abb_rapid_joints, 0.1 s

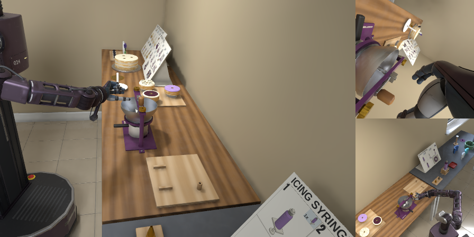R joints 83 51 -103 91 12 28 -15, 588 -80 249, 85 49 -21, -50 87 2, 64, tips 12 1 105, 20 78 106, 6 78 105, -8 34 55, -18 33 50. Torso joints 686. Base. Camera 825 -1058 707, -1 88 -48, 99 7 10
MoveAbsJ [82.8,51.4,-103.0,90.6,11.8,28.0,-15.2], vmax, fine, tool0;
g_MoveTo 64.0;
Set_thumb [12.5,1.4,104.6];
Set_index [20.1,78.4,105.9];
Set_middle [5.6,77.7,105.4];
Set_ring [-8.0,33.7,55.1];
Set_little [-17.7,32.9,49.7];
Set_torso [685.8];
Set_base [0.0,0.0,0.0];

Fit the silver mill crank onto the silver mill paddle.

MoveAbsJ [87.4,58.7,-105.0,99.7,9.9,26.6,-12.1], vmax, fine, tool0;
g_MoveTo 69.8;
Set_thumb [12.6,-2.0,104.3];
Set_index [20.0,81.0,105.6];
Set_middle [5.5,80.5,105.1];
Set_ring [-8.0,33.6,54.4];
Set_little [-17.4,32.9,49.6];
Set_base [-0.1,0.1,0.0];
